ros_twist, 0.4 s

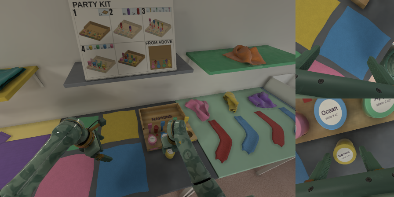R 380 -203 57, 1 0 -100, 0 -100 0, 65. L 407 123 171, 11 -32 -94, -94 -35 1, 110. Base. Head -12 42. Camera 117 -17 709, 73 -16 -67, -21 -98 0

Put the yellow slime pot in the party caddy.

right_twist: {linear: {x: 0.000, y: 0.002, z: -0.030}, angular: {x: 0.00, y: 0.00, z: 0.00}}
right_gripper: {position: 0.065}
left_twist: {linear: {x: 0.000, y: 0.000, z: 0.000}, angular: {x: 0.00, y: 0.00, z: 0.00}}
left_gripper: {position: 0.110}
cmd_vel: {linear: {x: 0.000, y: 0.000}, angular: {z: 0.000}}
head: {pan: 0.00, tilt: 0.00}
